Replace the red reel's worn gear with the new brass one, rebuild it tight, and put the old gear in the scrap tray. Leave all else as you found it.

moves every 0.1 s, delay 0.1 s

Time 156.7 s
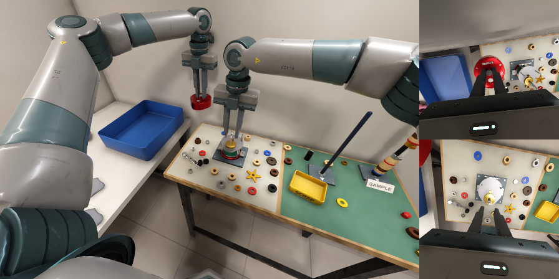C543 R519598357500600500593500463029e584525303 L490585409500600500593500463019e424523356

R486540452
R486541451
R486540452
R487540454499499500500
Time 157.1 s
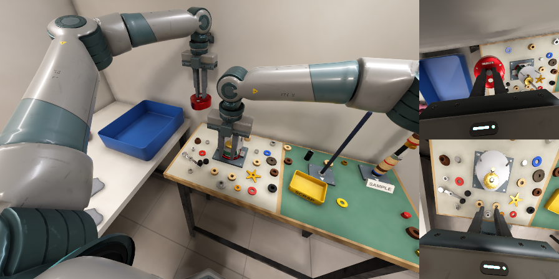C543 R514611342500600501593500464029e588528303 L490585409500600500593500463019e423523356

R490536465e499515504
R494529478
R497518489
hold
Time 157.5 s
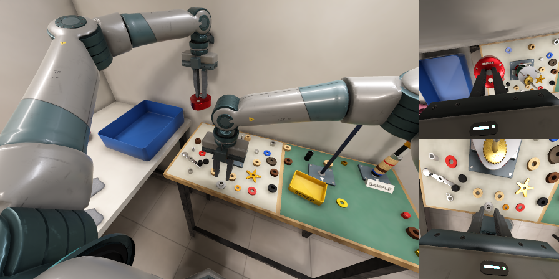C543 R511623331501600500594499465029e588533304 L490585409500600500593500463019e424523356

R500502498
hold
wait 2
R500505499
R500511499
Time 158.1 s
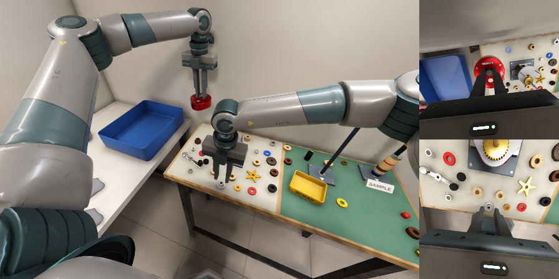C543 R511625331500600500594499465029e588534304 L490585409500600500593500463019e424523356

R500518499
R500520499
R500519499
R500514499
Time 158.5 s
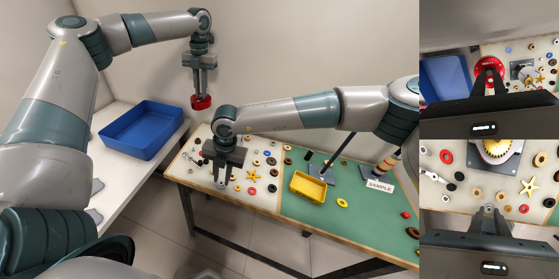C543 R511630331500600500594499465029e588538305 L490585409500600500593500463019e424523356

R500507499
hold
R501500498
hold
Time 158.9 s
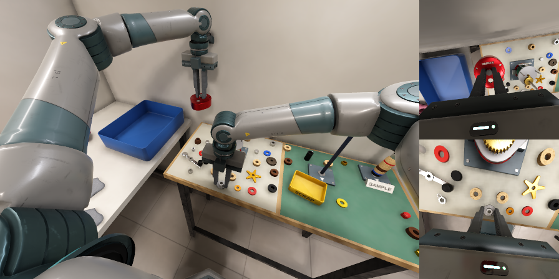C543 R511634331500600500594499465029e587540306 L490585409500600500593500463019e424523356

R501499499501500500471
hold
hold
hold
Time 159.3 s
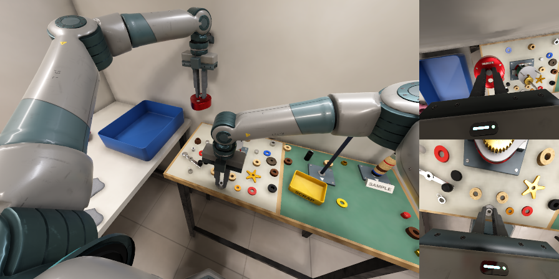C543 R511634331500600500594500465018e587540305 L490585409500600500593500463019e424523356

R500496499
R500491498
R500485498
R501482498
R500484499
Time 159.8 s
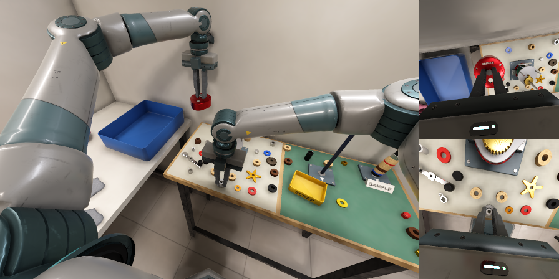C543 R511631331500600500594500465018e587539305 L490585409500600500593500463019e424523356

R500489499
R500495499
hold
hold
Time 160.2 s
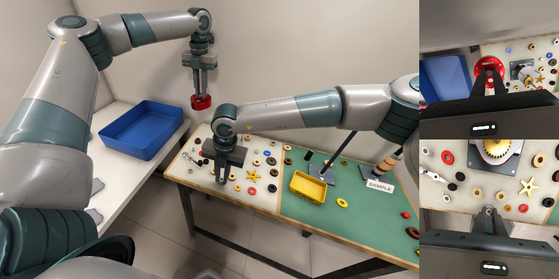C543 R511628331500600500594500465018e588536305 L490585409500600500593500463019e424523356

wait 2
R501488500
R502476504
R505460515
R509451527
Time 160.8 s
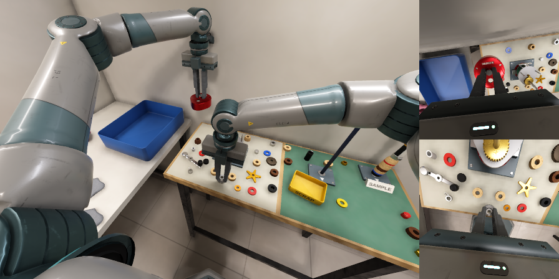C543 R511623332500600500594500465018e588535304 L490585409500600500593500463019e424523356

R513446538500501501500
R515445543
R515446546500501500500
R515447546
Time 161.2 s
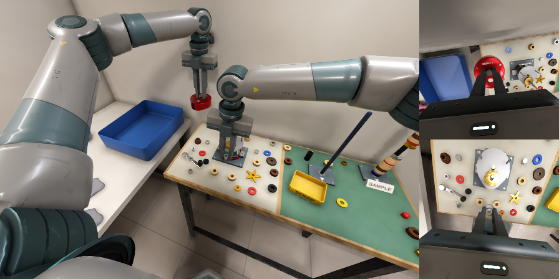C543 R515606344500600500593500464018e589528302 L490585409500600500593500463019e424523356

R514451542
R512459537
R511477530501501500500
R508495523
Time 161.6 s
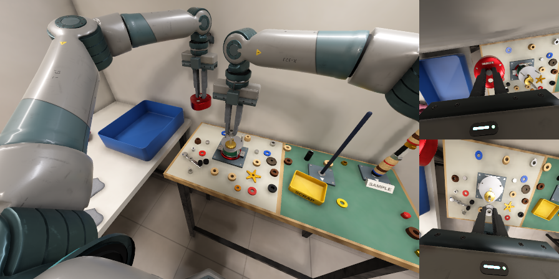C543 R520591359500600500593500464018e584522302 L490585409500600500593500463019e424523356

R505510514
R503515506
R501512501
hold
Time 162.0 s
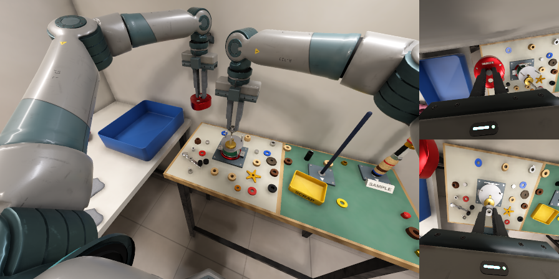C543 R521593364500600500593500463018e581524303 L490585409500600500593500463019e423523356

R500501498
hold
hold
hold
R501502499
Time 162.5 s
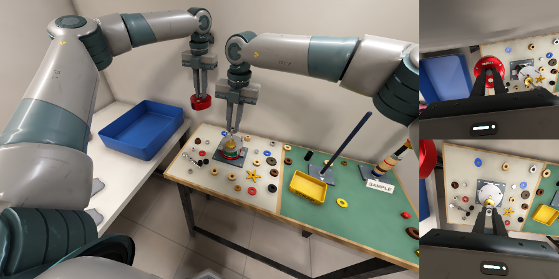C543 R521594364500600500593500463018e582525304 L490585409500600500593500463019e423523356

R501505498
R501508498
R500509498
R499508499499500498500
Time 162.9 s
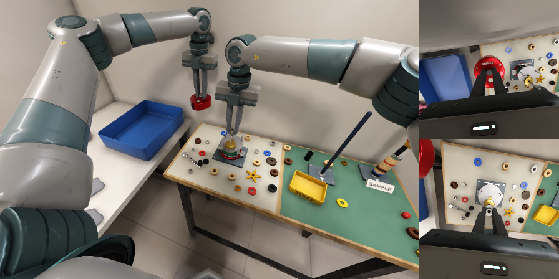C543 R521596364500600500593500463018e582526304 L490585409500600500593500463019e423523356

R499507500498500495500
R499506500
R499505499
R501503498
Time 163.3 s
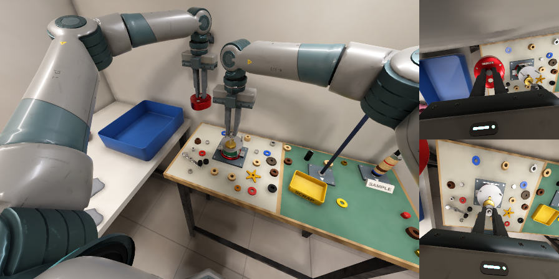C543 R521599364505600498593495463018e578527305 L490585409500600500593500463019e424523356

R502502497
R504503497500500500500
R505503497
R504502498501500501500
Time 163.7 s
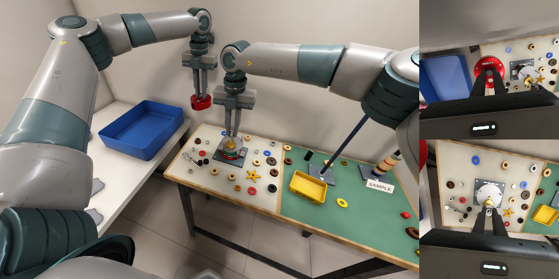C543 R521600364504600498593495463018e579527305 L490585409500600500593500463019e424523356

R503500498502500503500
R502501498502500503500
R501501499501500503500
hold
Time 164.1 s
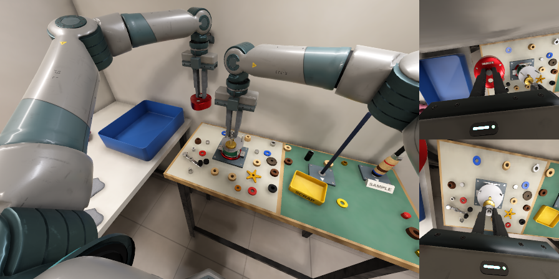C543 R521601364501600500593499463018e582528305 L490585409500600500593500463019e424523356

hold
R501500499
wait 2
R500503499500500498500
R500506499499500496500
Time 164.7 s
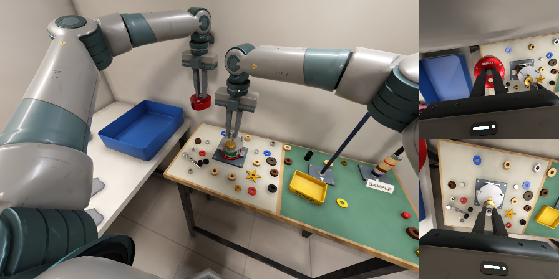C543 R521601364500600500593500463018e582529305 L490585409500600500593500463019e424523356

R501506499499500496500
R502505498
R502512498501500501500
R501519498502500504500
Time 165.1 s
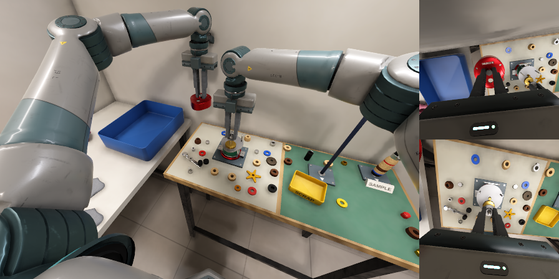C543 R521603364504600498593496463018e580529305 L490585409500600500593500463019e424523356

R501522499
R501519499
R501512499
hold
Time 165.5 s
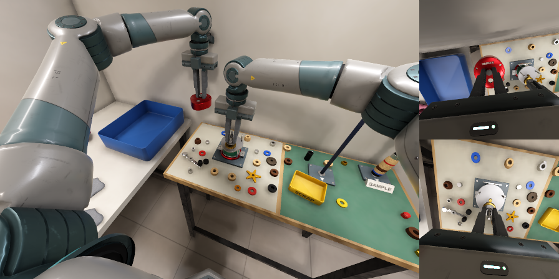C543 R521610364500600500593500463018e583533306 L490585409500600500593500463019e423523356

hold
hold
R501500499500500500511
hold
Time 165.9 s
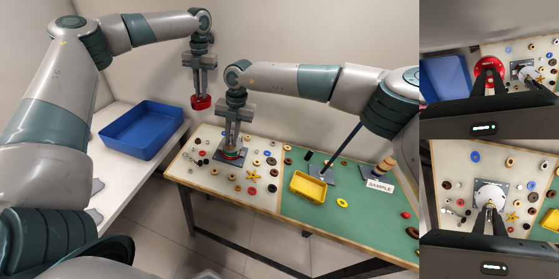C543 R521611364500600500593500463018e583534306 L490585409500600500593500463019e424523356

hold
hold
R500493498
R500484498
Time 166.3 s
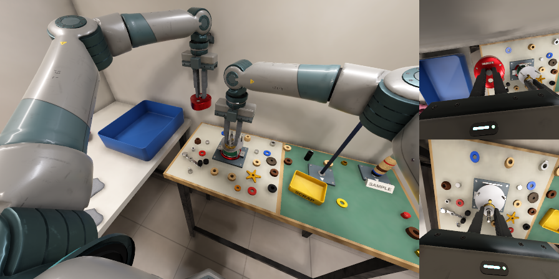C543 R521611364500600500593499463029e583534306 L490585409500600500593500463019e423523356

R500471498
R500460498
R501452497 L502495496
R504447496 L505488493
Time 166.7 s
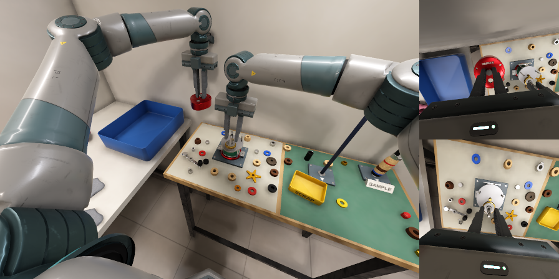C543 R521604364500600500593500463029e582530305 L490585409500600500593500463019e423523356

R512448487 L513484484
R524454475 L524486472
R536465462 L535491460
R544477454e554481471 L542493452e516490500
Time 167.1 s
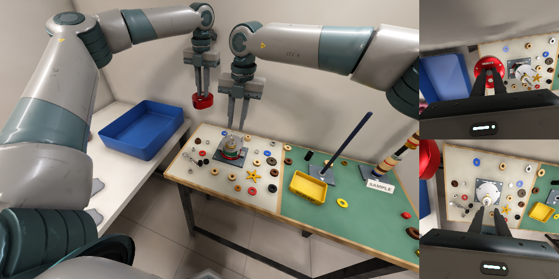C543 R524587361501600500593499463029e586520301 L493582405500600500593500463019e425521355

R548486450e558486468 L545494448e520488499
R549491448e558489465 L545494446e523487499
R548492448 L545495447e527489500
R548492448 L544495448e529490500
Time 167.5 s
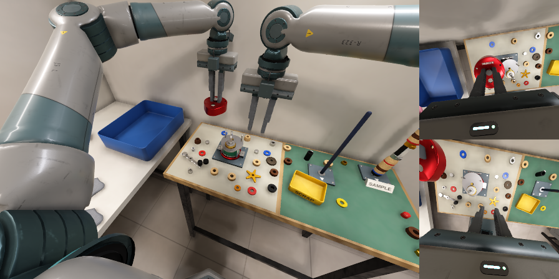C543 R539581346500600501593500463029e604514291 L507580390500600501593500463019e430517355

R548491448 L539503454e528494501
R549492448 L531516463
R549492448 L520528475
R549492448 L510535487
